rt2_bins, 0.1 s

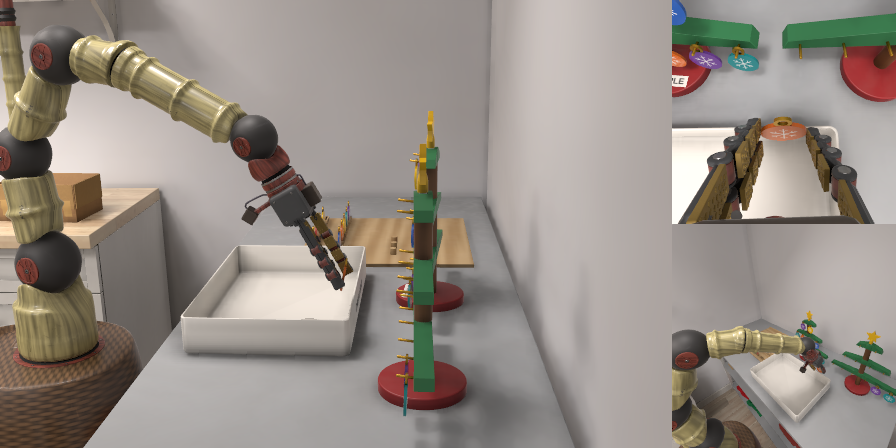R 574 -286 972, 47 -12 -87, -26 -97 -1, 47. Base. Camera 351 -1554 1410, 17 95 -26, 98 -18 -3

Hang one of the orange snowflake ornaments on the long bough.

0 126 109 127 128 128 128 171 128 128 128
